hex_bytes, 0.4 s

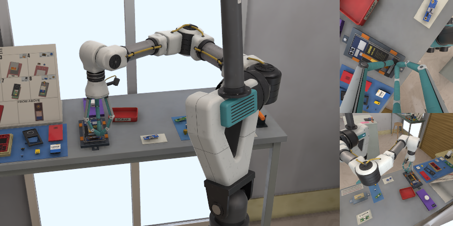R -241 854 1484, 0 100 0, 21 0 -98, 5, tips 0 -16 198, 4 4 199, -3 4 199. Base. Camera 901, 0 46 89, 100 0 0

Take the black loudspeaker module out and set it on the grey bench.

8588017A77FB7FD739C978007B182C85882F8467A6830848800800800
